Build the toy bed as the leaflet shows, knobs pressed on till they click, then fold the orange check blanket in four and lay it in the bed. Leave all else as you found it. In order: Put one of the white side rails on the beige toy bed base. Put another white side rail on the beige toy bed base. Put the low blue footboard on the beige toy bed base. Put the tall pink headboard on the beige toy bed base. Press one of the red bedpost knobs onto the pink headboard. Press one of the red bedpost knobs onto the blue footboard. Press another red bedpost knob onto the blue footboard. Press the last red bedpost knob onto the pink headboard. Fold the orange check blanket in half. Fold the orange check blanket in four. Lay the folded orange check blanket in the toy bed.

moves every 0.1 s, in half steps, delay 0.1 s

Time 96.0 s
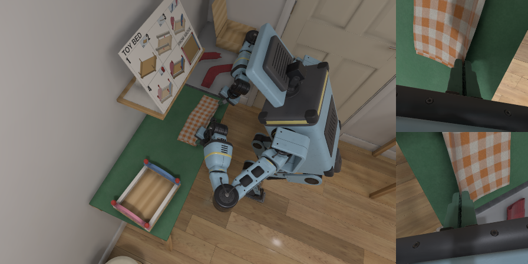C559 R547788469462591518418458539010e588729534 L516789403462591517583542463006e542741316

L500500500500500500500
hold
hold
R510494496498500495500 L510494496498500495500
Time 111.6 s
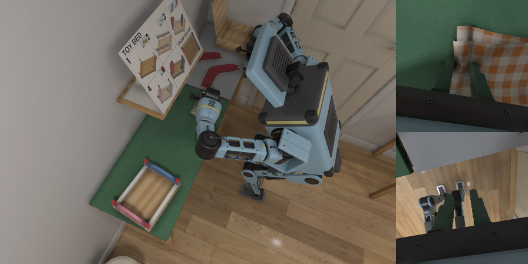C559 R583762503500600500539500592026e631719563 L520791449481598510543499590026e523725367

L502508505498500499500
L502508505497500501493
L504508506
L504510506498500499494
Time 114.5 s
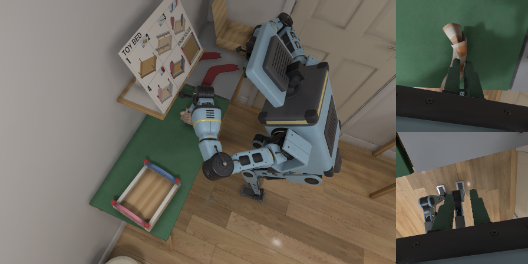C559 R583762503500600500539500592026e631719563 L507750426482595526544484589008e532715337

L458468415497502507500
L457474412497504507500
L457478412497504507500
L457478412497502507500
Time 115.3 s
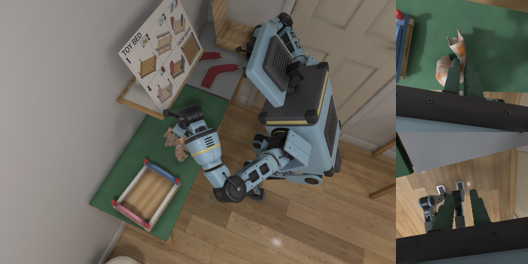C559 R583762503500600500539500592026e631719563 L488737387471593523549494587008e544720316

L457478412497502507500
L457478412497502507500
L461480418497502507500
L475486451498500506500
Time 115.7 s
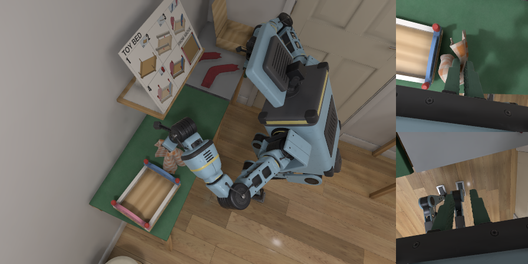C559 R583762503500600500539500592026e631719563 L479732368467592522551498586008e547722312

L490494483
hold
hold
hold
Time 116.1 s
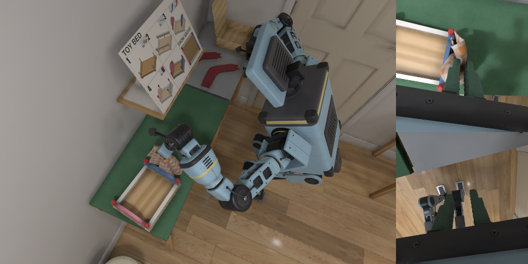C559 R583762503500600500539500592026e631719563 L476731364465591521551500586008e548722312

hold
hold
hold
hold
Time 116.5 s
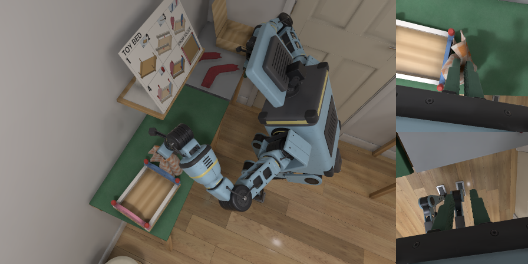C559 R583762503500600500539500592026e631719563 L476731364465591521551500586008e548722312

hold
hold
hold
hold
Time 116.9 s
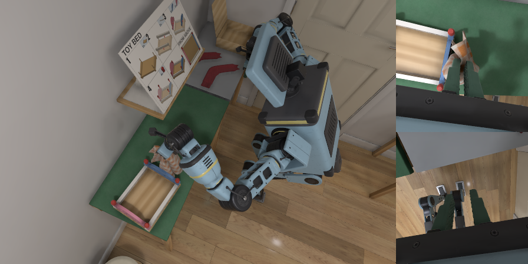C559 R583762503500600500539500592026e631719563 L476731364465591521551500586008e548722312

hold
hold
hold
hold
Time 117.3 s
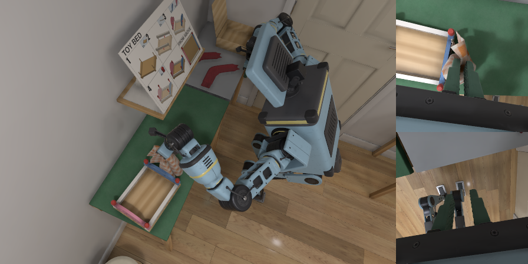C559 R583762503500600500539500592026e631719563 L476731364465591521551500586008e548722312

hold
hold
hold
hold
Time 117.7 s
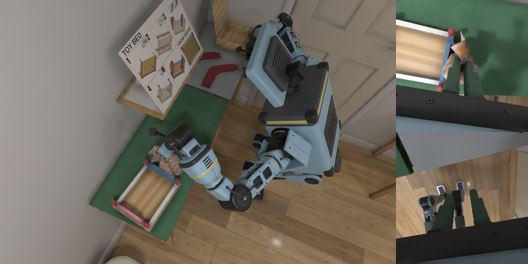C559 R583762503500600500539500592026e631719563 L476731364465591521551500586008e548722312

hold
hold
hold
hold
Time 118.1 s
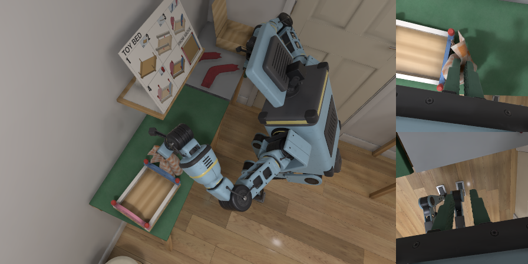C559 R583762503500600500539500592026e631719563 L476731364465591521551500586008e548722312

hold
hold
hold
hold
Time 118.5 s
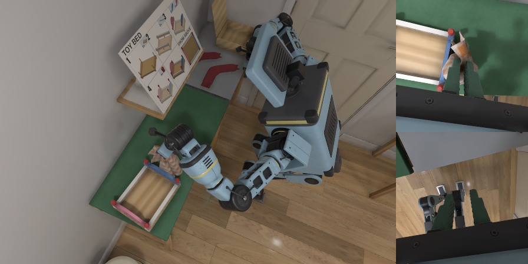C559 R583762503500600500539500592026e631719563 L476731364465591521551500586008e548722312

hold
hold
hold
hold
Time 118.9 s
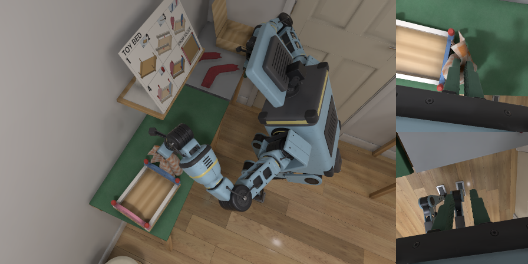C559 R583762503500600500539500592026e631719563 L476731364465591521551500586008e548722312

hold
hold
hold
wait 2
L505500504
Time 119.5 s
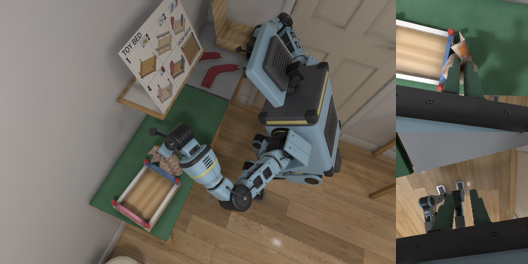C559 R583762503500600500539500592026e631719563 L476731364465591521551500586008e548722312

L526502526499500497500
L550504551497500497500e502490501
L562504565496502494500
L562504565496502494500
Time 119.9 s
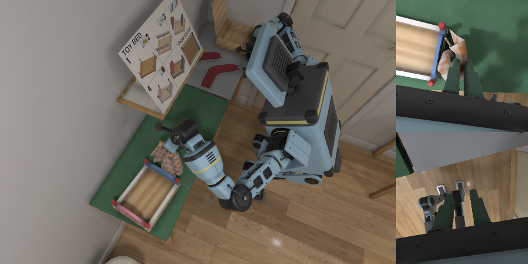C559 R583762503500600500539500592026e631719563 L483732371466592520551500586008e548721312

L557514565497500492500
L553522564496498494500
L548530561496496494500
L541538556493492495500e484490522
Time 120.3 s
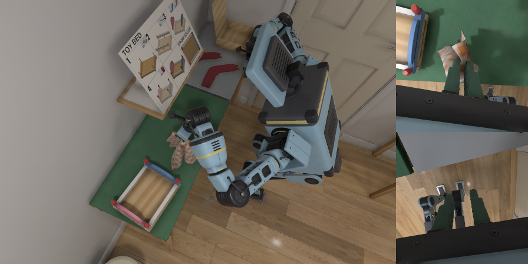C559 R583762503500600500539500592026e631719563 L497736386471594516550501587008e544720316

L534544553493490495500
L530548552493490495500
L528552553493490495500
L526552552493492495500
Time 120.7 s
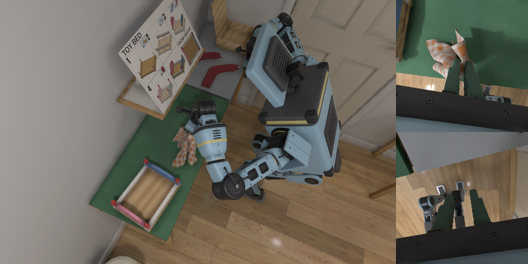C559 R583762503500600500539500592026e631719563 L503745396473596509544504590008e541718320

L524552551493492497500
L524552551493494497500
L520548550494496498500e476496546
L517548548496498498500
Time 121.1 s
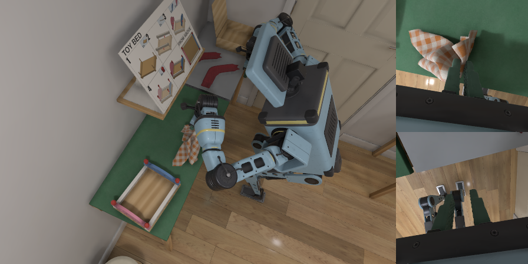C559 R583762503500600500539500592026e631719563 L509758409475597502539508592008e534718332

L515548547496500500500
L515550547496500500500
L515548547496500500500
L515548547496500498500
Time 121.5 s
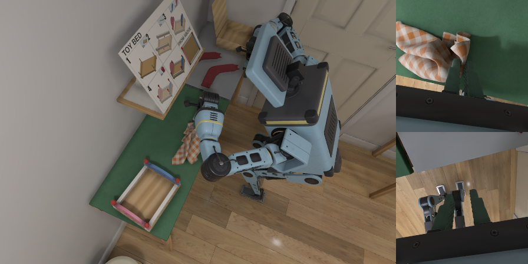C559 R583762503500600500539500592026e631719563 L512767418475597499538511592008e530719340

L515548547496500498500
L514546549496500500500e484508554
L513542547e486508553
L514536545e490510545
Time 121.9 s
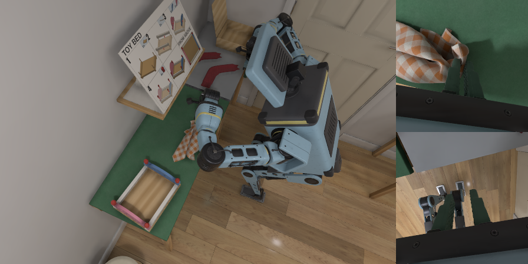C559 R583762503500600500538500592026e631719563 L515777428476597495538514591008e526722352

L514534545e492514544
L514534545e492512544
L514530545
L513530540
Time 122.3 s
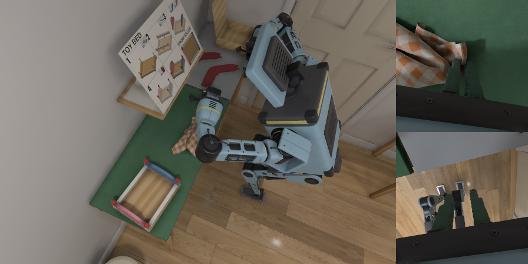C559 R583762503500600500538500592026e631719563 L518786439476597495538514591008e523725365

L509518525
L502506510
hold
hold
L500500500500500500522
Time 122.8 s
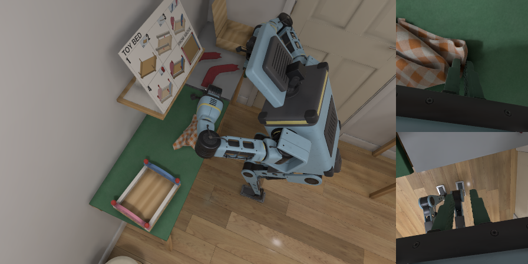C559 R583762503500600500539500592026e631719563 L519788443476597496538514591008e523726368

hold
hold
hold
hold
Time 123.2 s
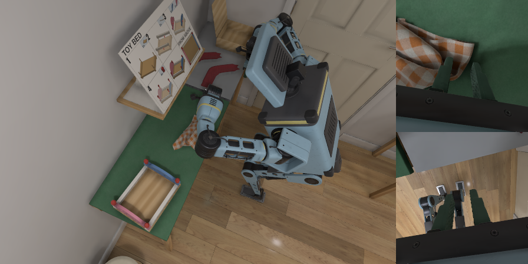C559 R583762503500600500539500592026e631719563 L519788443476597496538514591030e523727368

L504486510505502498500
L510464524514500493500
L505434515515500491500
L496410494513500490520
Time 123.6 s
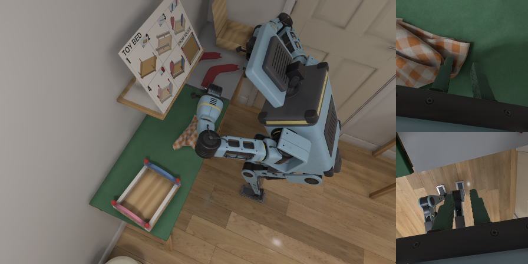C559 R583762503500600500539500592026e631719563 L520784445478598500539509592030e523726368

L481406468508500492500e510464450
L469420446505500493500e513470438
L458436430e515480428
L450450418e517490429
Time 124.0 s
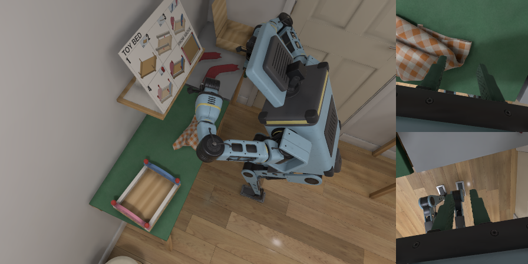C559 R583762503500600500539500592026e631719563 L516764437484598507539500592050e526719354

L447456415e519496430
L447462415e520502432
L462472441e514500456
L485490474e507496483
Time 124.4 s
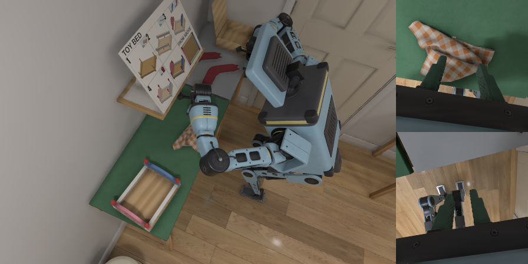C559 R583762503500600500539500592026e631719563 L505756421484598508539499592050e529718343

L497500497e501500498
Le499502502
hold
hold
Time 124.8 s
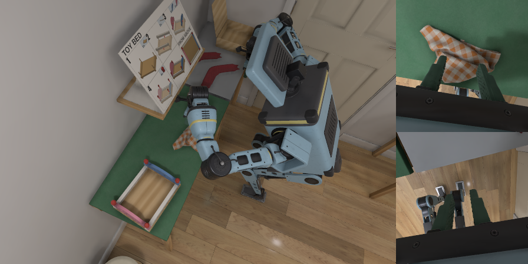C559 R583762503500600500539500592026e631719563 L503754418484598507539500592050e530718340

hold
B500502500
B498506500
B496511500
B495517501
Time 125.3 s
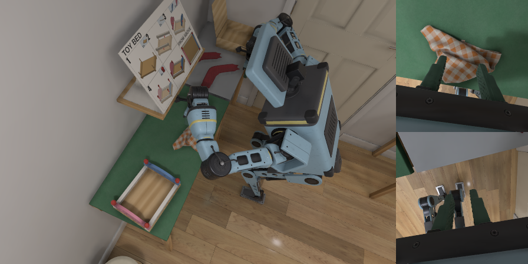C559 R583762502500600500539500592026e630719562 L503754417484598507539500592050e530718339

B493522501
B492526501
B491529501
B490532501
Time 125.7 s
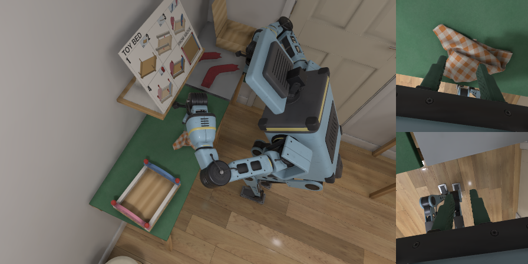C559 R582762492500600500538500592026e629719553 L502754408484598507539500592050e529718330

B489535501
B489536501
B489537502
B488536502
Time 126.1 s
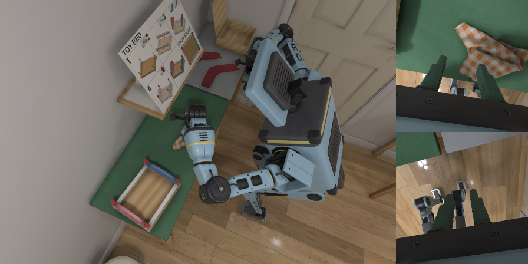C559 R580762477500600500538500592026e627719537 L501754392484598507538500592050e528718314

B489535501
B489533501
B490531501
B491528501
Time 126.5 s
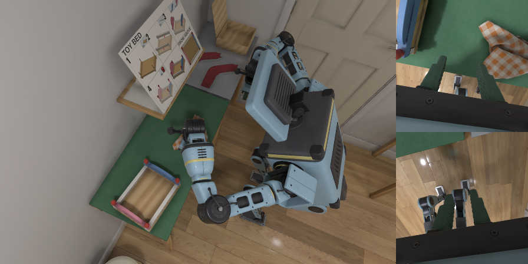C559 R578762458500600500538500593026e625719518 L499754373484598507538500593050e527718294

B493524501
B495519501
B496513500
B497508500
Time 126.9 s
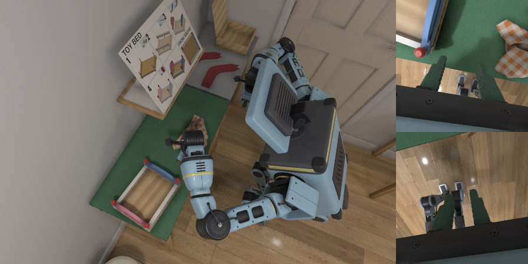C559 R577762448500600500537500593026e624719509 L498754362484598507538500593050e526718285

hold
hold
hold
hold
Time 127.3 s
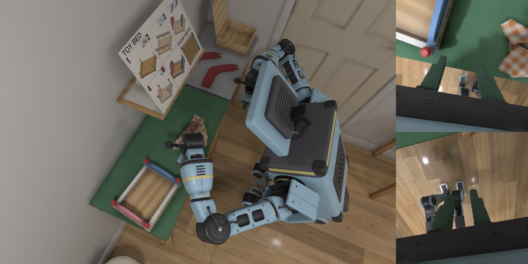C559 R577762447500600500537500593026e624719508 L498754361484598507538500593050e526718284

hold
R468508469500506500500 L496502505498516499478
R435514442500510500503 L489502511499532497500
R419518429501512498500 L485504511499538497500
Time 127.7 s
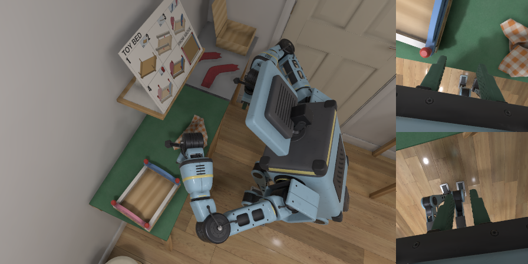C559 R573763443500600500540500592026e614718504 L498754362485599507545500589044e525719285

R422518428500512500500e409488444 L486504512499538497500
R426518430499512502500 L491502511498538499500
R423518431499512502500 L490502509498536499500
R421518430500512500500 L488504508497536497500
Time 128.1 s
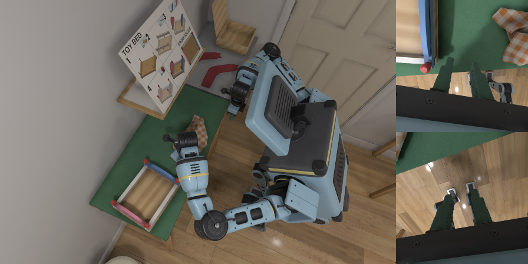C559 R556767427500600500548500588029e595717491 L495755364489599510568500573028e524720287

R421518430500514500500 L488504508497538497500
R421518430499514502500e438502426 L489502506498538499500
R422518428501512503500e441502419 L490502504498538499500e499496508
R422518428501512503500e444508416 L492504503498538499500e498498510
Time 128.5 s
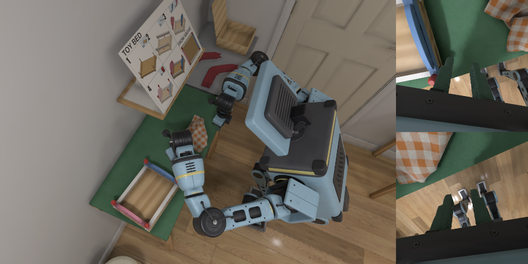C559 R539771412501600500556499583029e580718474 L493756366494599510586500551028e523721290

R423518431499512502500e449514411 L490502502497536501500
R423518431499512502500e455514407 L491504501496536500500
R428516435499512502500e464514411 L491502501496538500500
R454510459 L492504499497538501500
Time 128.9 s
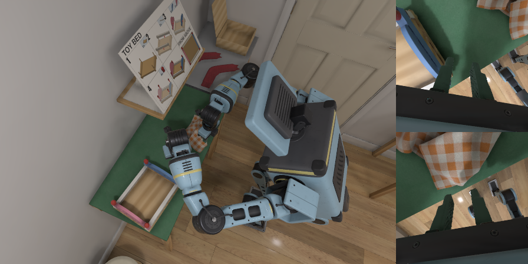C559 R525774399501600501563499578029e573720459 L491756366496599509596501529028e523721292

R482504486 L492504499497536501500
L492502499497536501500
L492502499497538501500
L491504496496538500500
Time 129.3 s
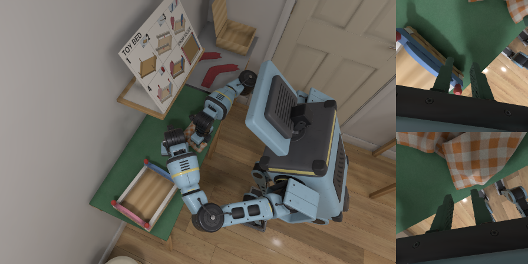C559 R519775393500600500565500576029e570722451 L489757366498600508600501501028e522722293

L491504496496538500500
L493504497497536501500
L493504497497536501500
L492504499497538501500e498496510
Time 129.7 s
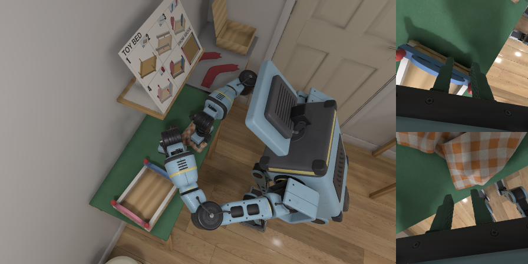C559 R519775393500600500565500576029e570722451 L487758365500600506596501473028e521723295

L491506501496538500500
L492506503496538500500
L492506503497536501500
L492504503497536501500
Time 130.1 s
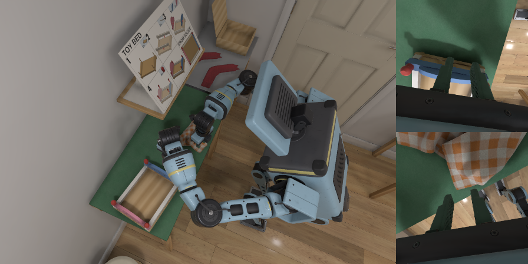C559 R519775393500600500565500576029e570722451 L485759365501600503584500446028e521723298

L487508510497536501500
L474522537497536501500
L464534559497532501500
L474526546499518502500
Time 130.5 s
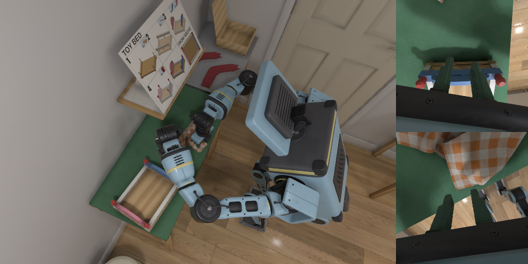C559 R519775393500600500565500576029e570722451 L481762371501600500564500424028e519725308

hold
hold
hold
hold
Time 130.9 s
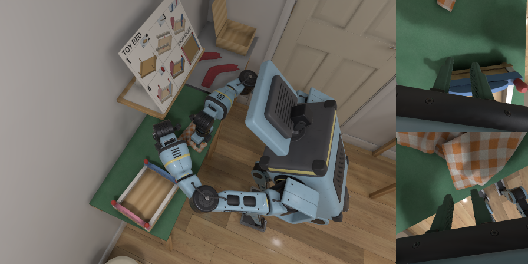C559 R519775393500600500565500576029e570722451 L479765374500600500561500420028e519726310

L499500502
R499500502
hold
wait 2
R500534506500496500500
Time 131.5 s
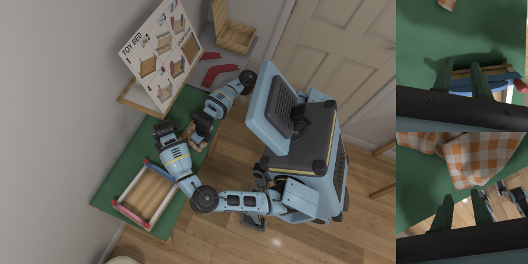C559 R519775394500600500565500576029e570722451 L479765375500600500561500421028e519726310

R502566512500490500500
R502570512500490500500
R501552507500494500500
R500536504500496500500e500512504
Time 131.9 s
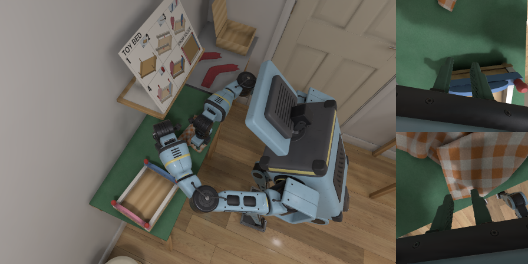C559 R519787396500600500561500580029e569729454 L479765375500600500561500421028e519726310

R501524503
R500510500
hold
hold
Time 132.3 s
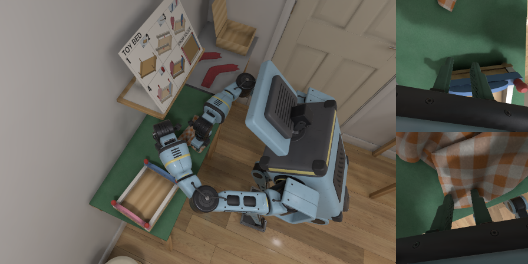C559 R519791396500600500560500580029e569730454 L479765375500600500561500421028e519726310

hold
R500504500500500500495
R499506497500500500490
hold
R499506497501500498492
hold
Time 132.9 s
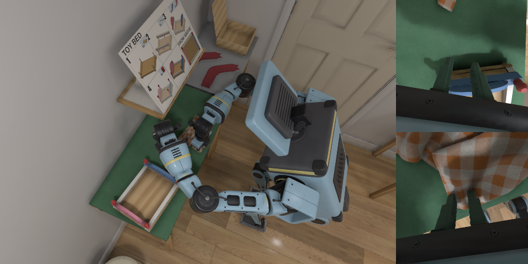C559 R518791395499600500560500580013e569730454 L479764375500600500561500421028e519726310

R498506499501500498496
hold
R499506497500500500495
hold
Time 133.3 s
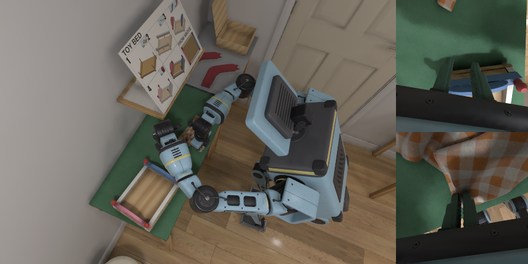C559 R518791395500600500560500580002e569730453 L479765375500600500561500421028e519726310

hold
R499508497
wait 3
R499506497
R499504497
hold
L498500499
hold
hold
R506484511500486500500
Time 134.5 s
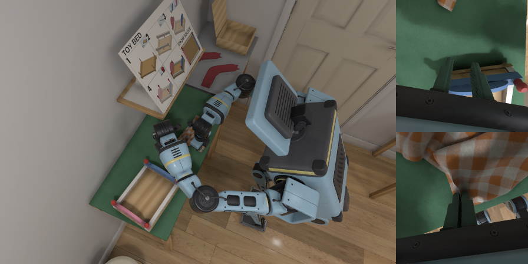C559 R518791395500600500560500580002e569730453 L479764375500600500561500421028e519726310

R512466523500470500500
R515454530500466500500
R518454529500466500500
R517458531500464500500
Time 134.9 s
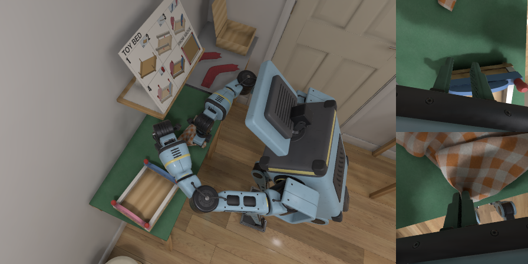C559 R521784400500600500542500591002e572726459 L479764375500600500561500421028e519726310

R516464533501464498500
R516472533501464498500e517482531
R515478532500464500500 Le499492502
R515484532500466500500
